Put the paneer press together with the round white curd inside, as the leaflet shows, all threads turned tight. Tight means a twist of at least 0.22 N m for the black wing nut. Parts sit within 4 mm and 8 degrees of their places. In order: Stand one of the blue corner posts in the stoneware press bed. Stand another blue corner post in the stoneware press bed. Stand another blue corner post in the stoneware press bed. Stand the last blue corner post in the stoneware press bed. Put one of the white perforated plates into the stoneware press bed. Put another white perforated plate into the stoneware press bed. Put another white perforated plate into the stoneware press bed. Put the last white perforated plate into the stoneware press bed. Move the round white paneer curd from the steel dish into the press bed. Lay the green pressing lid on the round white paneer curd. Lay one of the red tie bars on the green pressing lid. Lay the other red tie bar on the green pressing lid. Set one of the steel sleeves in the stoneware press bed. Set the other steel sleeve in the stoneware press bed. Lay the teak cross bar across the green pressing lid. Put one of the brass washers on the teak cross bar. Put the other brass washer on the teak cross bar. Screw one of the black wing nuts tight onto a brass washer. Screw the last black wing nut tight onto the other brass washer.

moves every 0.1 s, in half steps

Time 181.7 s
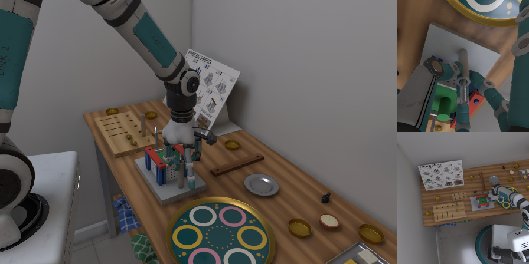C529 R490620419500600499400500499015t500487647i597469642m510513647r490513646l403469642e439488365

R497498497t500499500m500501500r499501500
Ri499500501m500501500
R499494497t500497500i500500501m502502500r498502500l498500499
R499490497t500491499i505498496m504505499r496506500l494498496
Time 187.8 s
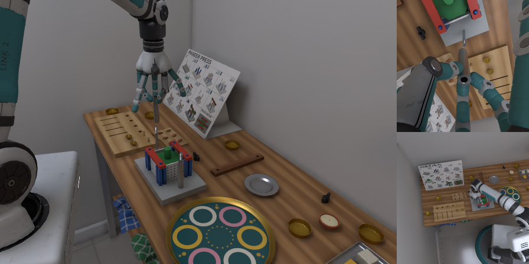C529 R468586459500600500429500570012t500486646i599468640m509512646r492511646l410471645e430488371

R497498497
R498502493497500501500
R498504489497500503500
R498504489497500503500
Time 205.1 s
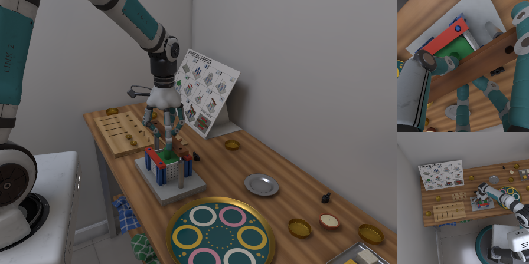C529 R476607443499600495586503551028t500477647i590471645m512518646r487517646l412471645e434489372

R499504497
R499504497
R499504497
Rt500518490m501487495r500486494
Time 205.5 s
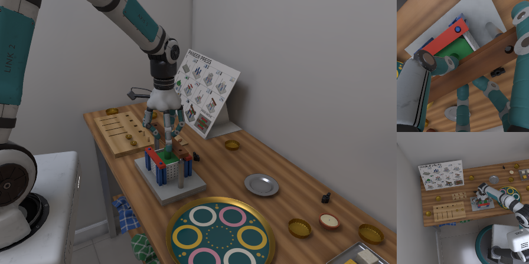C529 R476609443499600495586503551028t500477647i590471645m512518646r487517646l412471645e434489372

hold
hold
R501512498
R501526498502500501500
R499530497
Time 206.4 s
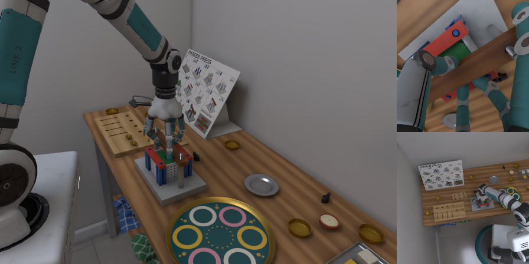C529 R476615443498600496586504551028t500477647i590471645m513517646r487517646l412471645e436490375

R499500497
Rt500514493m501490497r499490497
R499498497t500505498m500497499r500496499
Rt500499500m500500499r499500500
Rm500501500
Rm501501500r499501500
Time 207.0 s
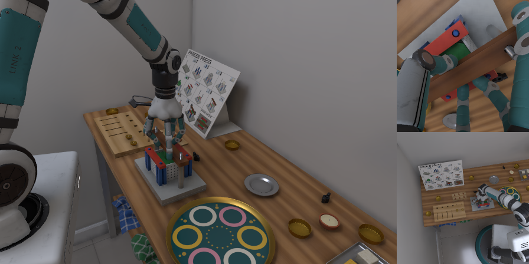C529 R476615443498600497586503551032t500475647i590471645m513519646r487519646l412471645e436490375

Rt500500499
Rt500497499i503499499m503503500r498503500l497499499
R499496497t500493499i510497495m506506500r495506500l490497495
R499490497t500493500i513496492r495506500l487496493
R499476497t500496500i516495489l487496492
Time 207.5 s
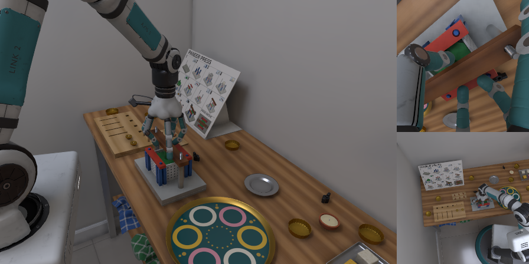C529 R476614443498600497586503551045t500468646i600468640m518524646r483524646l402468640e436490374

R495460502i513496490m501502501l488496492
R476442523500498500500i510497492l490497492
R451434550500494500500l491497493
R429452573503486499500i503499497
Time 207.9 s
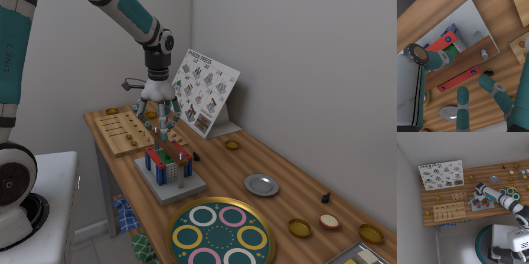C529 R471603449498600497585503553047t500468646i611464631m518525647r482525646l391464632e432488372

R417478588503482499500i502499498
R413498593502480501500
R413512591502478501500
R422540581504480500500
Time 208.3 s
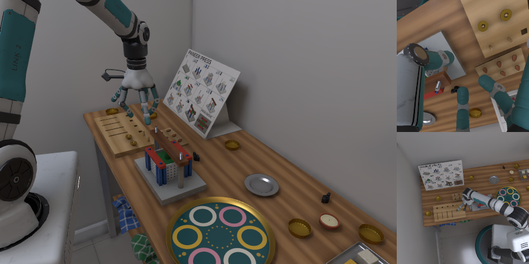C529 R450603471500600498575502566047t500468646i613463629m518525647r482525646l387463629e428492382

R433568568504480500500
R458598542504480500500
R482612519504480500500
R496592500502486501500
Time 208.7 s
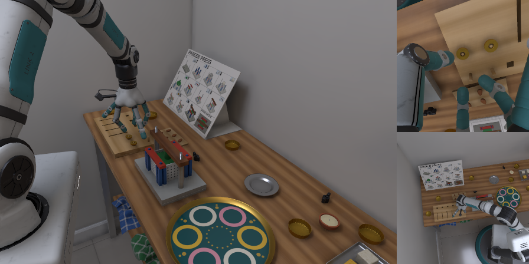C529 R442624479500600499564500576047t500468646i613463629m518525647r482525646l387463629e427501396

R501560498502492501500
R501528496
R501508496502498501500
hold
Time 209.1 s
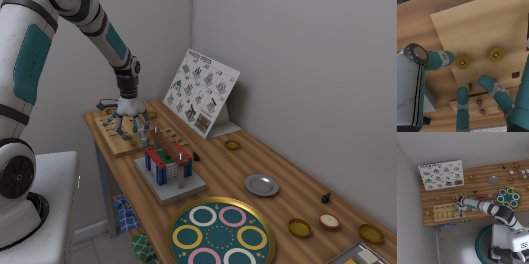C529 R442630479500600500562500578047t500468646i613463629m518525647r482525646l387463629e427504399

R499498497
R499500497t500501501m499498500
R499512497t500504501m497496500r502497501
R501524498t500505500m497496500r502497500
R501528498t500506500m497496500r503496500
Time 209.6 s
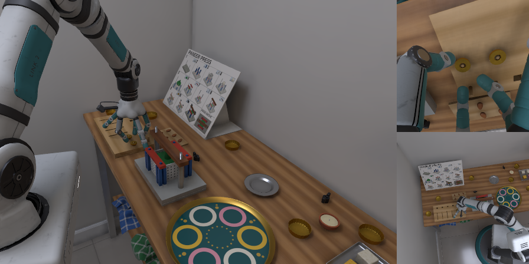C529 R442632479500600500562500578043t500470647i613463629m517523647r482525647l387463629e428506401

R501524498t500506500m497495500r503496500
R499518497t500505500m497495500r503496500
R499514497t500506500m497495500r503496500
R499508497t500506500m496495500r503496500
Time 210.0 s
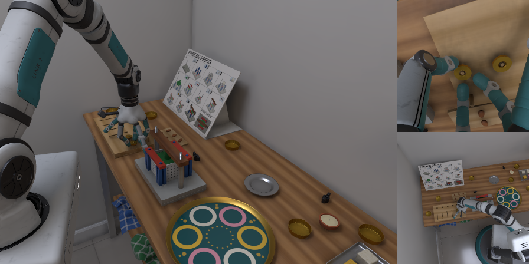C529 R442637479500600500562500578031t500477647i613463629m514518647r485520647l387463629e428508403

R499504497t500506500m496495500r503496500
R499502497t500506500m496495500r503496500
Rt500501499m499499499r503495499
R501500498t500502499m498498499r501499500
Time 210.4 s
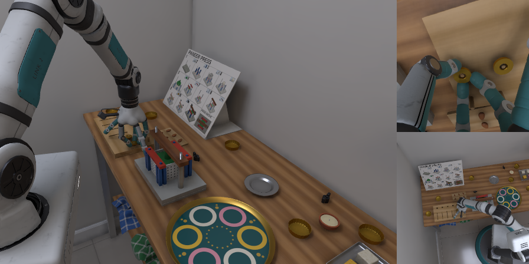C529 R442638479500600500562500578021t500483648i613463629m511514648r488516647l387463629e428508403

Rt500507496i498501502m495494496r503496497l501500501
Rt500513493i494502505m493490494r506493495l504501504
Rt500512494l507503506
Ri494502505l507503506
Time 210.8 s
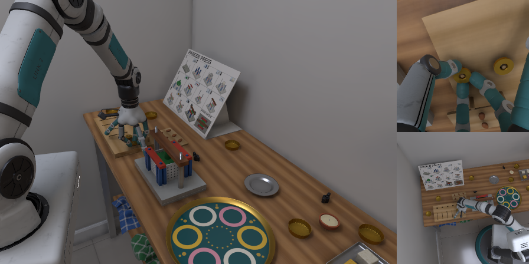C529 R442639479500600500562500578019t500483647i610464632m510513647r489515646l389464631e428508403

Ri494502505l506502505
Ri494502505l506502505
R501500498i494502504l506502504
Ri494502504l505502504
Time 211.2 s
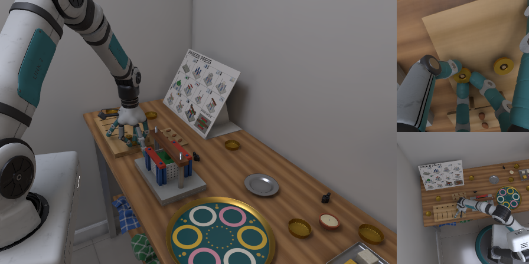C529 R442639479500600500562500578019t500483647i602467638m510513647r489515646l398467639e428508403

Ri494502504l503501502
Rt500512494i493502504m492491494r506493496l504501502
Rt500514493i493502504m491490493r506492495l501500500
R501488498t500515492m491489493r507491494
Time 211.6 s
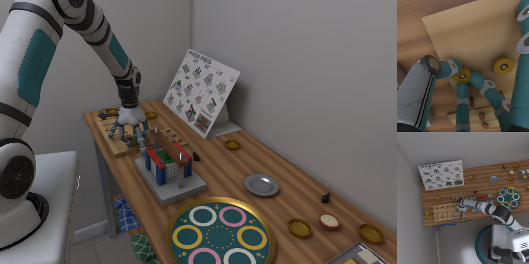C529 R443639479500600500562500578019t500484647i594469643m510513647r489515646l405469643e428508403

R501470498i496501502
R497444492t500512493i497501501m492490493r506492495
R487420478t500510495i497501501m493491495r505494496
R490412460
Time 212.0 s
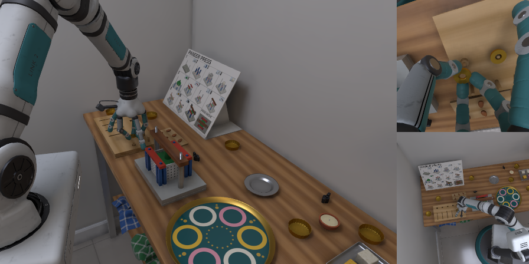C529 R442628477500600500562500578019t500484647i590471645m510514647r489515646l405469643e427502397

R505416444t500511494m493490494r506493495
R524430432t500512493m492489493r507492495
R538442425498500499500t500514492m491488492r508491494
R547454422r508490494
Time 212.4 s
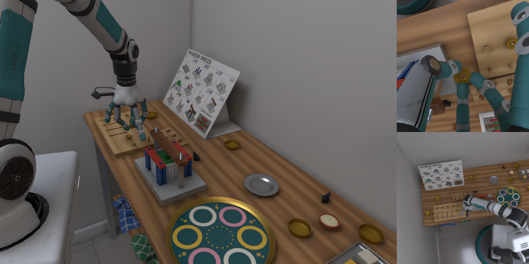C529 R446612463500600501562500578019t500484646i589471645m510514647r489515646l405469643e426491381

R554462422
R560468422
R564474424
R567480425
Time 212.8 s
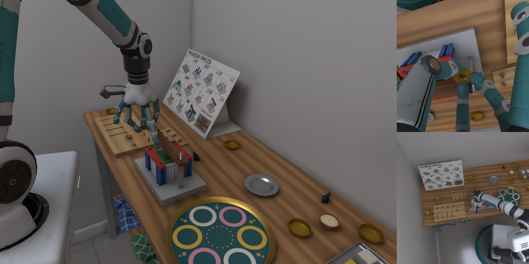C529 R459606447500600500562500578019t500484646i589471645m510514647r489515646l405469643e427486368

R571484427
R572490429
R574494430
R577500433
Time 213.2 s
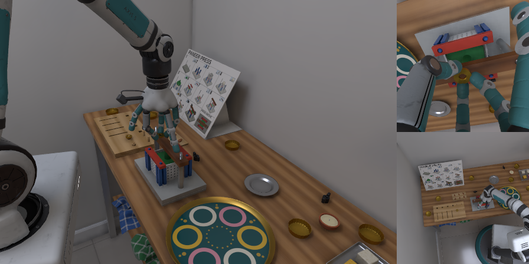C529 R473603434500600500562500578019t500484646i589471645m510514647r489515646l405469643e429484360

R577504433
R568506440
R551508456
R532506474
